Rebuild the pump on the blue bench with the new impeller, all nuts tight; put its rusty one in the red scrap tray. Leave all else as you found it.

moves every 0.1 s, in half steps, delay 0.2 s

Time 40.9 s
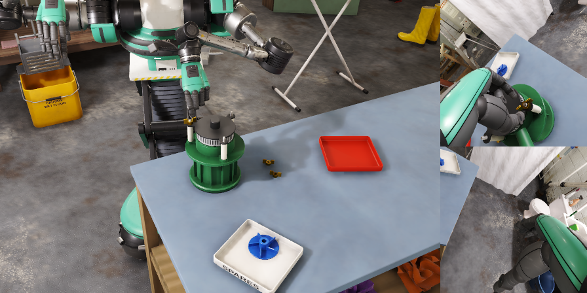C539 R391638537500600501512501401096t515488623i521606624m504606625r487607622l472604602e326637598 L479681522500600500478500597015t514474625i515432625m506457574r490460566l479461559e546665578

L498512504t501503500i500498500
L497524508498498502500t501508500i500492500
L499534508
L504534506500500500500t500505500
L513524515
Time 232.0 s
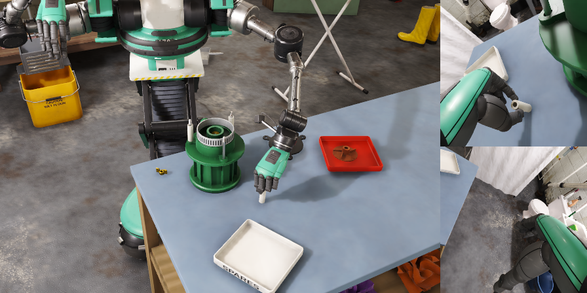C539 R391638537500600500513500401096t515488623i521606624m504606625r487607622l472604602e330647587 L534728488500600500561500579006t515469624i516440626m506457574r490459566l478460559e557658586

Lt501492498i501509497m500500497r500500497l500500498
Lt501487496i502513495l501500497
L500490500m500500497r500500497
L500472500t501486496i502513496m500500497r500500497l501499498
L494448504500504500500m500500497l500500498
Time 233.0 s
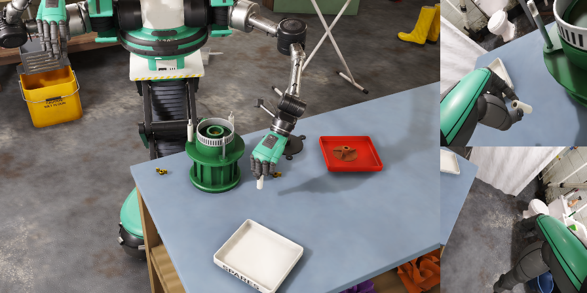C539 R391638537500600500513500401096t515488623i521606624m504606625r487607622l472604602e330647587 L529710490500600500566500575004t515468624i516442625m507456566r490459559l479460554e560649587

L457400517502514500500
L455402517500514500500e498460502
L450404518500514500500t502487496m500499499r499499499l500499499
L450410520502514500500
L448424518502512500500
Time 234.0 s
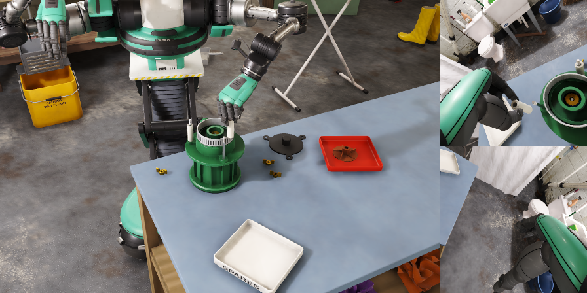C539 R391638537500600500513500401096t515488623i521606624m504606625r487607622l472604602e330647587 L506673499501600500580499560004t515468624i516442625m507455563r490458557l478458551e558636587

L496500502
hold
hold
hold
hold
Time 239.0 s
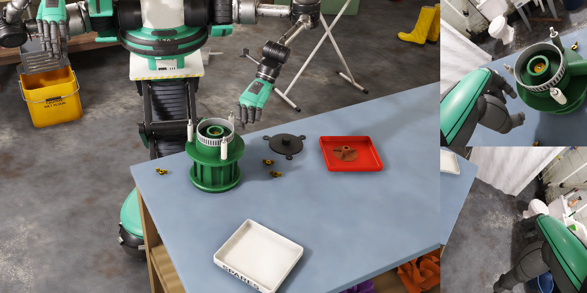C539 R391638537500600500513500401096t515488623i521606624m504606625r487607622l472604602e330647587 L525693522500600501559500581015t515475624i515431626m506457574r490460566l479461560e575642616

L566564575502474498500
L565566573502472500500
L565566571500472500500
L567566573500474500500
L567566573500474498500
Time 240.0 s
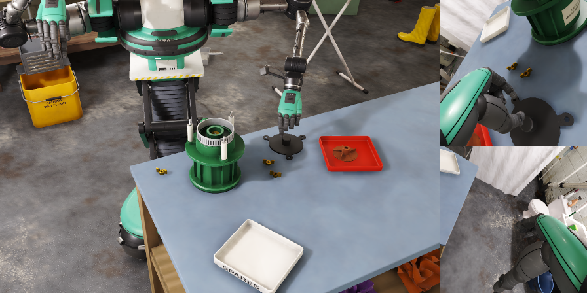C539 R391638537500600500513500401096t515488623i521606624m504606625r487607622l472604602e330647587 L558725558500600500517500599015t515475624i515431626m506457574r490460566l479461560e573650660

L511510511
hold
hold
hold
L500516498500500502500t500505500i500495499
L498532498t500506500
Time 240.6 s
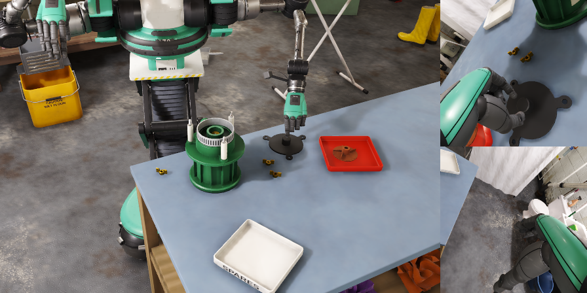C539 R391638537500600500513500401096t515488623i521606624m504606625r487607622l472604602e330647587 L561728561501600500513500599015t515475624i515431626m506457574r490460566l479461560e572651663

L498540498i500495500
L498534500
L500522500
hold
hold
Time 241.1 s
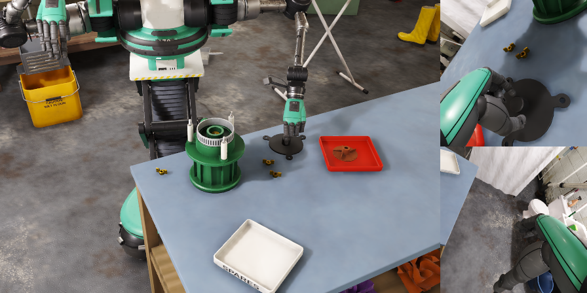C539 R391638537500600500513500401096t515488623i521606624m504606625r487607622l472604602e330647587 L561735561500600500513500599024t515480624i515426625m506456574r490460566l479461560e574651659

hold
Lt500495500i500505500
hold
Li500505500
Lt500496500i500501500
hold
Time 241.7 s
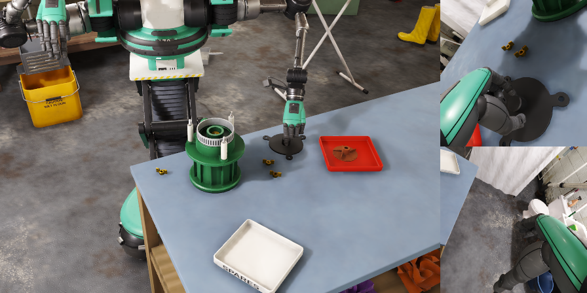C539 R391638537500600500513500401096t515488623i521606624m504606625r487607622l472604602e330647587 L561736561500600500513500599018t515476624i515429626m506457574r490460566l479461560e574651659

Lt500497500
Lt500501500i500501500
Lt500494499i500509498m500500499r500500499l500500499
L500500500t501486497i502516496m500500497r500500497l500500497
Lt502481494i503521494m500500497l501500497
L500488500t502481494m500500497r500500497
L500470500m500500497r500500497l501499497
L494444496500498500500m500500497
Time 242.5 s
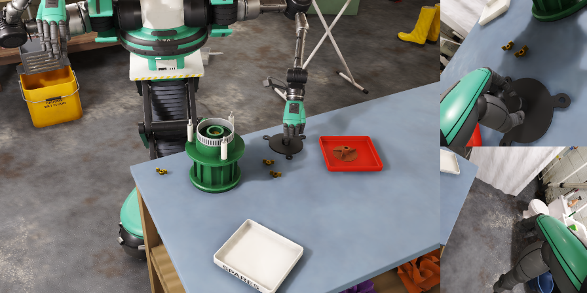C539 R391638537500600500513500401096t515488623i521606624m504606625r487607622l472604602e330647587 L561735561500600500513500599013t515472624i516432625m506456571r490460563l479461557e574650660

L485420489500496500500m500500497r500500497l500500498e492506519
L471404480500492500500m500500497r500500497l500500498
L462400473500490500500
L452402468500490500500m500500497r500499498l500499498
L449406464500490500500
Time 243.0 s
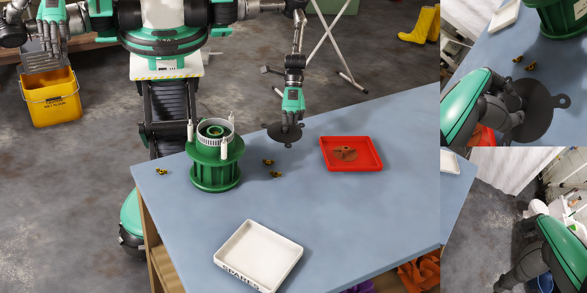C539 R391638537500600500513500401096t515488623i521606624m504606625r487607622l472604602e330647587 L556716557500600500508500600013t515472624i516432625m506456566r490460559l479460553e572651663

L445408462500490500500
L443410459500492500500m500499498r500499499l500499499
L441412459500492500500
L437416457500490500500
L431424453500490500500r500499499l500499499
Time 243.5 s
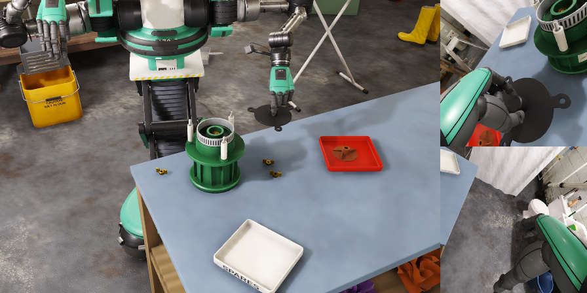C539 R391638537500600500513500401096t515488623i521606624m504606625r487607622l472604602e330647587 L542693548500600500500500600013t515472624i516432625m506456563r490459557l478459552e576649650

L428432448500490500500
L422444446500490500500
Re500498500 L414458443500490500500r499499499e487460383
L410478441500492500500e475460382
L408494439500492500500e467466385
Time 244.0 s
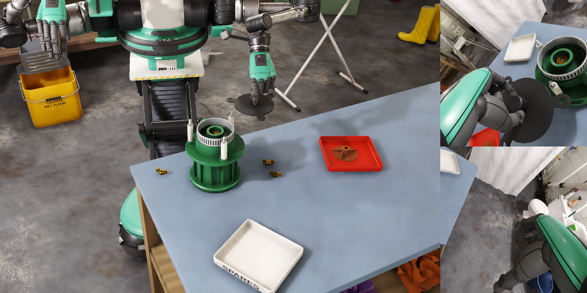C539 R391638537500600500513500401096t515488623i521606624m504606625r487607622l472604602e330647587 L523678535500600501491499600013t515472624i516432625m506455563r490458556l478458551e576642623

L410510441500490500500e456476388
L414516443500490500500e450480396
L427516452498492500500e452486416
L447512464e462492443
L469506480498498500500
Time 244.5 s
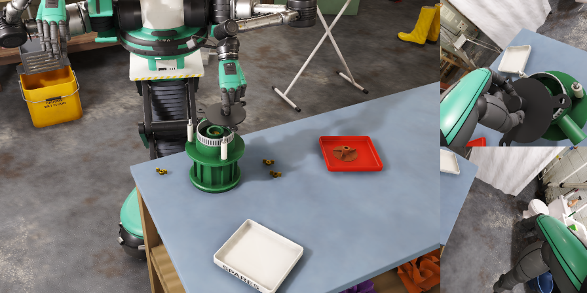C539 R391638537500600500513500401096t515488623i521606624m504606625r487607622l472604602e330647587 L501680520500600501483499599013t515472624i516432625m506455563r490458556l478458551e565635597

L487502493
L498498500
hold
hold
hold
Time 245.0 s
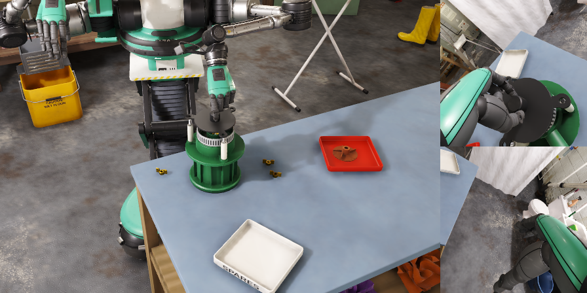C539 R391638537500600500513500401096t515488623i521606624m504606625r487607622l472604602e330647587 L497681518500600500482500598013t515472624i516432625m506455563r490458556l478458551e562635593

L500502500500496500500
L500506498500494500500
L500510498
L498510500
L498510502t503481494r500499500
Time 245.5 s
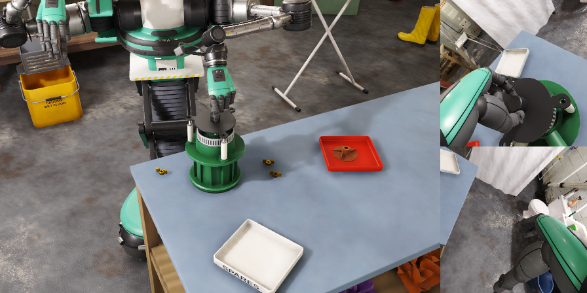C539 R391638537500600500513500401096t515488623i521606624m504606625r487607622l472604602e330647587 L497682517500600500480500598013t515472624i516432625m506455563r490458556l478458551e562635592

L500510502
L500510500
L500512500
L500512500
L500510502
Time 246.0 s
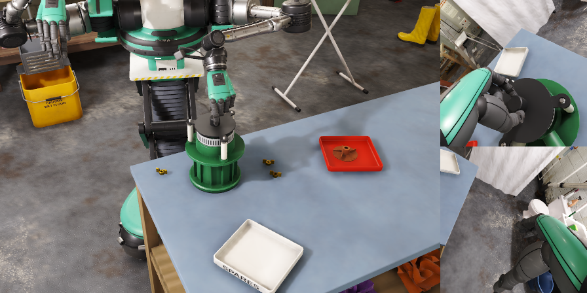C539 R391638537500600500513500401096t515488623i521606624m504606625r487607622l472604602e330647587 L497685517500600500480500598013t516472624i516432625m506455563r490457556l478458551e562636592

L500506500
hold
hold
hold
Lt502488497i501513497
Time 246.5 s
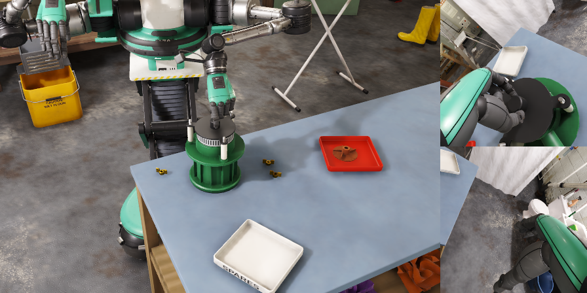C539 R391638537500600500513500401096t515488623i521606624m504606625r487607622l472604602e330647587 L497687517500600500480500598013t516472624i516432625m506455563r490457556l478458551e562637592

Lt500497499i500503499
Lt500501500i500499500
Lt500501500i500499500
Lt500501500i500498500
L500500502t500502500i500498500
Lt500504500i500496500
Lt500505500i500497500m500500502r500501501l500501501
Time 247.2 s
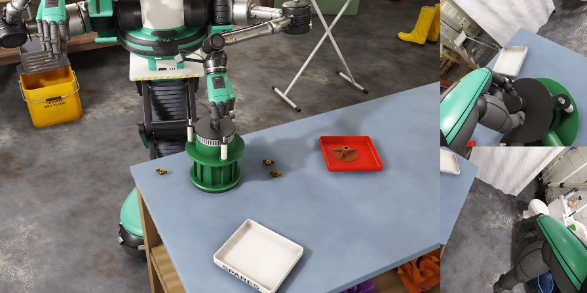C539 R391638537500600500513500401096t515488623i521606624m504606625r487607622l472604602e330647587 L497687517500600500480500598017t515475624i516430626m506455563r490457556l478458551e562637592

Lm500501506r500500503l501503503
Li499500500r500501504l501503504
L500494500m500500506r500503505l501501505
L500474500i499500500m500500506r500502506l500500503
L496458500l500500502
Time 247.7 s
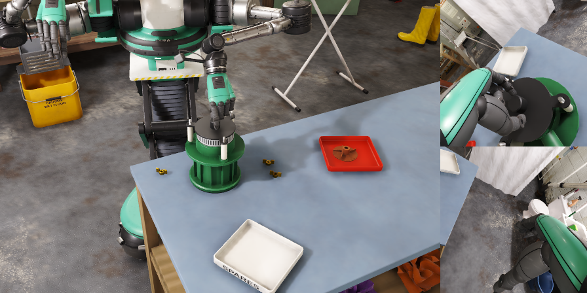C539 R391638537500600500513500401096t515488623i521606624m504606625r487607622l472604602e330647587 L497687517500600500480500598023t515479624i516426626m506456568r490458559l479461554e562637592

L484456501500502500500r500499503l500500502
L464468503500506500500m500500501r500500502e481480481
L431482505500512500500m500500501l501500502e466480467
L405498505500514500500e454484452
L391520508500516500500e442496443
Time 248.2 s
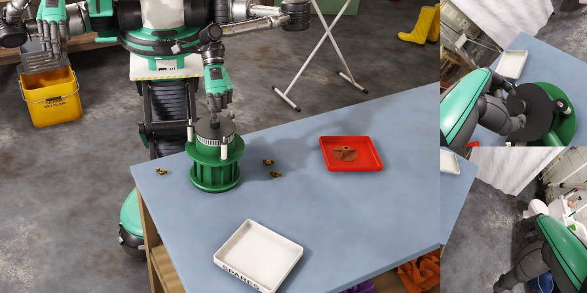C539 R391638537500600500513500401096t515488623i521606624m504606625r487607622l472604602e330646587 L493679518500600500482500598023t515480624i515426626m506457573r490460565l478461558e559633588

L391538508500518500500l500500501e440504445
L403562507500518500500
L419580506500518502500
L437600505500518502500
L450606504498518502500e468550473
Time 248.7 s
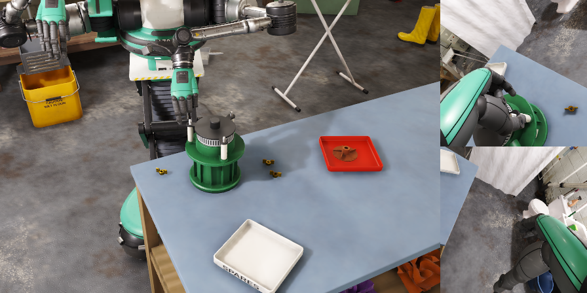C539 R391638537500600500513500401096t515488623i521606624m504606625r487607622l472604602e330646587 L467688519501600501497499600023t515480624i515426626m506457574r490460566l479461560e544635575

L460612503500518502500e473550480
L468614504500518502500e477552484
L476612504500518502500e479552488
L484602503498516502500
L490578501498512502500
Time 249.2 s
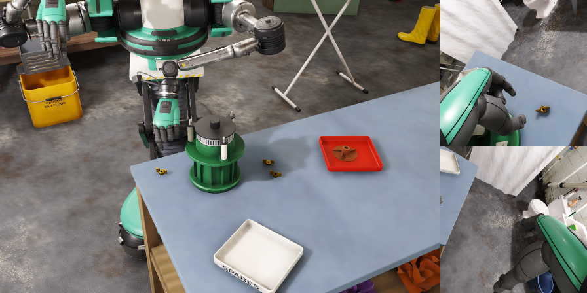C539 R391638537500600500513500401096t515488623i521606624m504606625r487607622l472604602e330647587 L456715520500600501512499599023t515480624i515426626m506457574r490460566l478461560e537648570

L498554502500508500500
L500526500
L500508500
hold
hold
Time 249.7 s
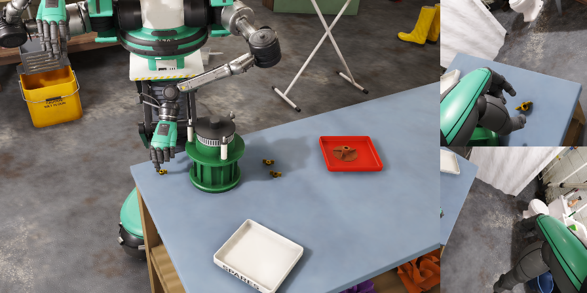C539 R391638537500600500513500401096t515488623i521606624m504606625r487607622l472604602e330647587 L454730520500600501520499598023t515480624i515426626m506457574r490460566l478461560e536654570

L502516498498506500500
L502534496498512500500
L502544496498510500500
L500538498e494514500
L500524500500502500500
hold
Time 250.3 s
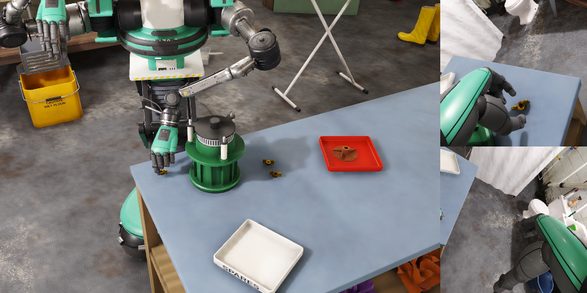C539 R391638537500600500513500401096t515488623i521606624m504606625r487607622l472604602e330647587 L454737520500600500526500597023t515480624i515426626m506457574r490460566l478461560e535658570

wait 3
L500502500
hold
hold
Lt500498500i500503500
Lt500496500i500505500
hold
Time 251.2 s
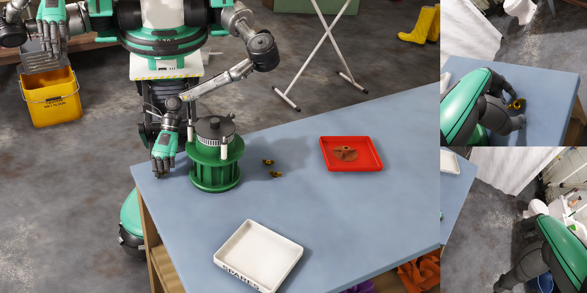C539 R391638537500600500513500401096t515488623i521606624m504606625r487607622l472604602e330647587 L454739520500600499526501596023t515479624i515426625m506457574r490460566l478461560e535658570

Lt499496500i500506500
Li500506500
Lt500497500i500507499
Lt500497500i500507499
Lt500497500i500507499
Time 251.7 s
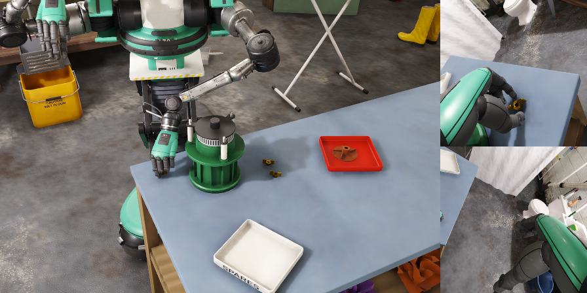C539 R391638537500600500513500401096t515488623i521606624m504606625r487607622l472604602e330647587 L454739519500600499526501596014t515474624i515432626m506457574r490460566l478461560e535658570

Lt500497500
Lt500496500i500504500
Lt500496500i500504500
Lt500495500
Lt500498500i500505500
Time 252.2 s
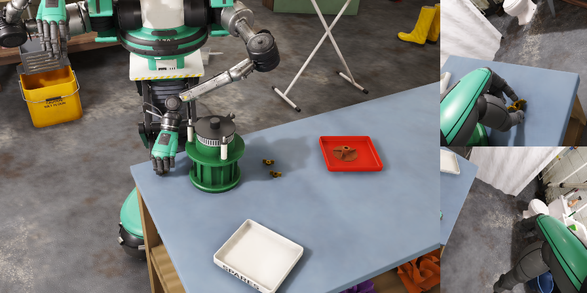C539 R391638537500600500513500401096t515488623i521606624m504606625r487607622l472604602e330647587 L454739520500600500526500596007t515470624i515439625m506457574r490460566l478461560e535658570

Lt500497499i500503499
Lt501494498i501505498m500500497r500500497l500500497
Ll501500497
L500500502t501493498i501506498m500500497r500500497
L502484502500498500500m500500497r500500497l501499498
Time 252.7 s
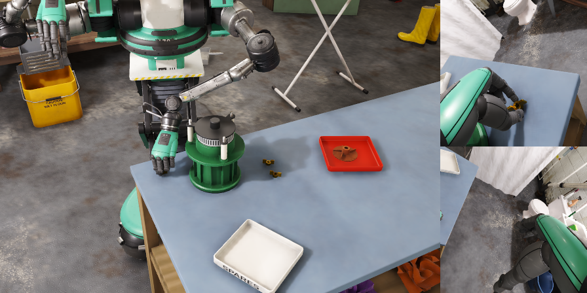C539 R391638537500600500513500401096t515488623i521606624m504606625r487607622l472604602e330647587 L454739520500600500526500596006t515469624i516440625m506456572r490460564l478461557e535658570

L502462500500496500500t500494499m500500497l500500498
L506432498500488500500i501507499m500500497r500499497l500500498
L510414501500482500500e512458501
L514400501500476500500e510448501
L518396501500472500500m500500498r500499499l500499499e510448503
